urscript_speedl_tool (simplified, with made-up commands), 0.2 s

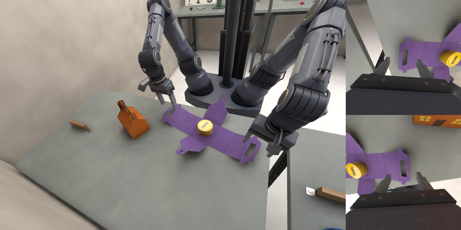R -104 497 548, 15 98 -12, -77 19 61, 71. L 209 502 283, -16 98 12, -77 -20 61, 74. Base. Camera 570, -12 72 68, 99 16 0

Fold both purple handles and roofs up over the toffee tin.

right: speedl(in_tool([-0.015, -0.004, -0.046, 1.16, 0.01, 0.00]), a=5)
right: rq_move(15)
left: speedl(in_tool([0.014, -0.012, -0.039, -1.16, -0.02, -0.02]), a=5)
left: rq_move(80)
set_base([0.000, 0.000, 0.00])
